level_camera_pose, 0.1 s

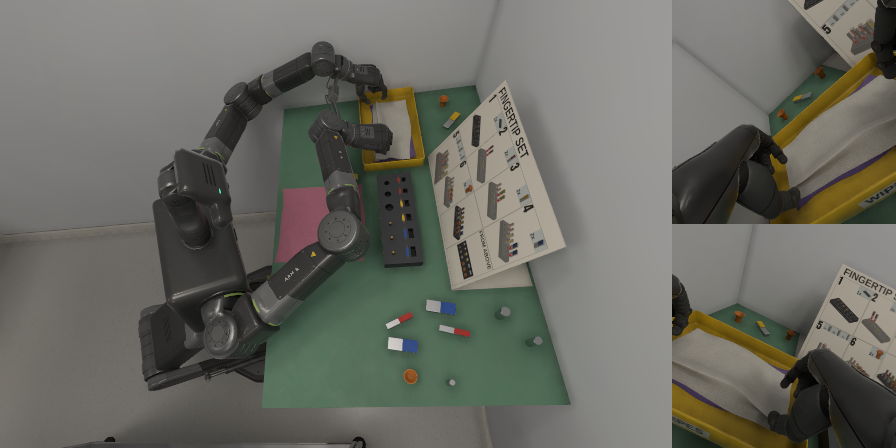R 20 784 655, 19 95 26, 98 -20 0, 20, tips 15 22 124, 15 72 126, 7 43 74, -10 40 66, -21 39 60. L 16 784 846, 21 97 9, -98 21 0, 21, tips 15 -22 124, 15 -72 125, 6 -43 74, -10 -40 66, -21 -40 59. Base. Camera 846, -13 89 45, 99 14 0
R505696414519595526598480500020t500500500i500500500m500500500r500500500l500500500 L504696461521597509402521500021t500500500i500500500m500500500r500500500l500500500 B500500500

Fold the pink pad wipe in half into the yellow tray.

R504689411519595526598480500020t500499500 L503689458
